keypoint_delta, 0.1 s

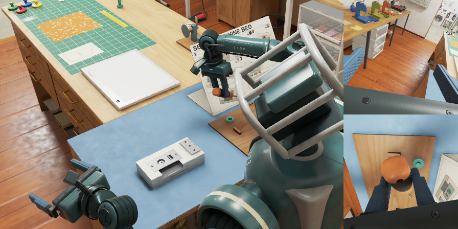R 117 901 1309, 20 97 -11, -70 21 68, 33. L -311 678 675, -76 17 63, 63 -7 78, 110. Base. Camera 1082, -5 60 80, 100 8 0

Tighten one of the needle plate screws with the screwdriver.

R463486475448503484491489436 L500500500 B500500500
